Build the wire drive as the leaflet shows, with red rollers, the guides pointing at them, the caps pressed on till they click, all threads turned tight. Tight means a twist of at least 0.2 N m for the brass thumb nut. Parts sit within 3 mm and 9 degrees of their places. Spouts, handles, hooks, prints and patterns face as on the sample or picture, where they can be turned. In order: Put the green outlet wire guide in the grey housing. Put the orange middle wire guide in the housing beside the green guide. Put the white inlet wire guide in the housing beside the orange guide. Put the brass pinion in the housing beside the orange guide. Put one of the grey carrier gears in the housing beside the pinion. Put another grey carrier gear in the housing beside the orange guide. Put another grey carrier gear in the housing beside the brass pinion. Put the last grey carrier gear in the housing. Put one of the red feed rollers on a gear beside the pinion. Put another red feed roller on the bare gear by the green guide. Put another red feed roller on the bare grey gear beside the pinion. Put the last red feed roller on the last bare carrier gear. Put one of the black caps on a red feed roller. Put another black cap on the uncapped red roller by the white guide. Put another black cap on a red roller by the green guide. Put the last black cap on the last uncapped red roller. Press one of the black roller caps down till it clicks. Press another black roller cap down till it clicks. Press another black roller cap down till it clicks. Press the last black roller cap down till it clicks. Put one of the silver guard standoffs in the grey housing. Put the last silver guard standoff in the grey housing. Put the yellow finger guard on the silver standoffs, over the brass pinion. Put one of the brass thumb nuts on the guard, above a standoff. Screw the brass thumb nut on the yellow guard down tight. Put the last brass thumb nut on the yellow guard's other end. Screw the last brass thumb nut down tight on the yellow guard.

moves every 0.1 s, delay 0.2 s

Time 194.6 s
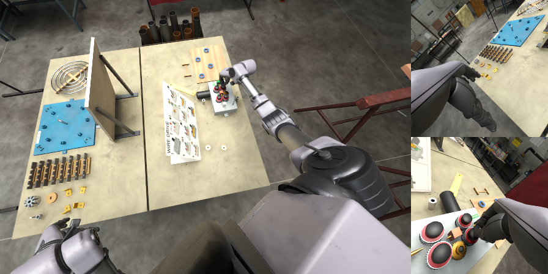C572 R531684396500600501429499570000t515545624i521554625m505548624r488543557l472540552e573630303 L390639209500600500598500482096t515512623i526395624m505394625r484394622l460398603e444642148

R474492496t501513495
R475500495
R482507496
R492510497
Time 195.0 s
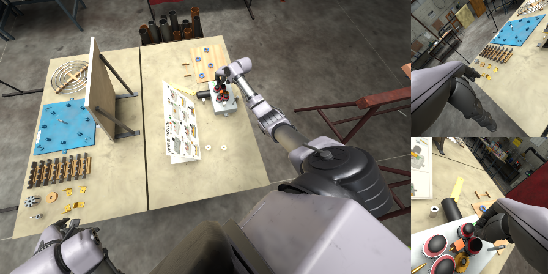C572 R523682395500600500429499570000t515545624i521554625m505548624r488543556l472540551e567631302 L390639209500600500598500482096t515512623i526395624m505394625r484394622l460398603e444642148

R499509498
R502509498
R502513496
R503516495
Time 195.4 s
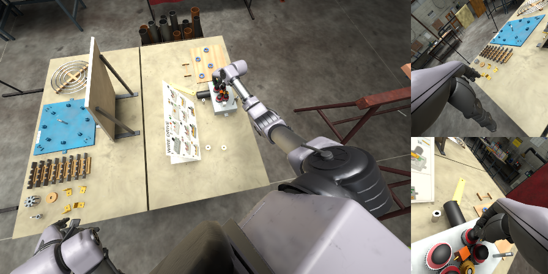C572 R520684394499600501429499570000t515545624i521553625m505548624r488543556l472540551e565632302 L390639209500600500598500482096t515512623i526395624m505394625r484394622l460398603e444642148

R503517494
hold
hold
hold
